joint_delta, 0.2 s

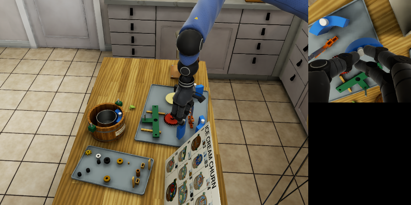R joints 101 41 -115 123 -71 -2 107, 615 -190 130, -1 1 -100, 46 89 0, 0, tips 0 -11 175, 15 16 178, -15 0 174. Torso joints 870. Base. Camera 581 627 947, 14 -73 -67, -98 -20 1

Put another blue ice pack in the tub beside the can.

R521470507428493553575500t500516492i500482493m500495497 B500500500
